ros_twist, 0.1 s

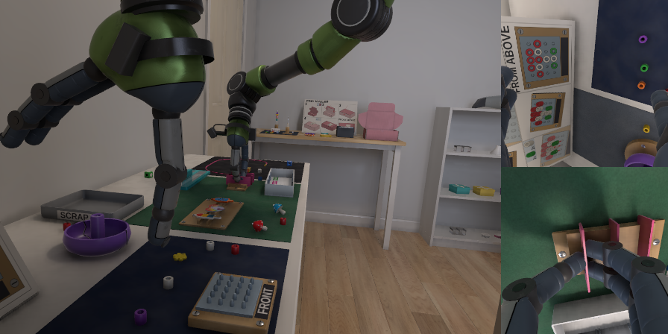R 482 -363 32, 0 -10 -99, 4 -99 10, 0, tips 0 -6 144, 12 7 146, -12 7 146. L 451 265 162, 50 0 -87, -87 0 -50, 126, tips 0 75 145, 12 -74 147, -12 -74 147. Base. Camera 257 520 233, 21 -96 -19, -97 -22 4

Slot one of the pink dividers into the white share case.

right_twist: {linear: {x: 0.002, y: 0.002, z: 0.077}, angular: {x: 0.00, y: 0.00, z: 0.00}}
right_gripper: {position: 0.000}
right_thumb: {thumb_x: 0.000, thumb_y: 0.000, thumb_z: 0.000}
right_index: {index_x: 0.000, index_y: 0.000, index_z: 0.000}
right_middle: {middle_x: 0.000, middle_y: 0.000, middle_z: 0.000}
left_twist: {linear: {x: 0.000, y: 0.000, z: 0.000}, angular: {x: 0.00, y: 0.00, z: 0.00}}
left_gripper: {position: 0.126}
left_thumb: {thumb_x: 0.000, thumb_y: 0.000, thumb_z: 0.000}
left_index: {index_x: 0.000, index_y: 0.000, index_z: 0.000}
left_middle: {middle_x: 0.000, middle_y: 0.000, middle_z: 0.000}
cmd_vel: {linear: {x: 0.000, y: 0.000}, angular: {z: 0.00}}
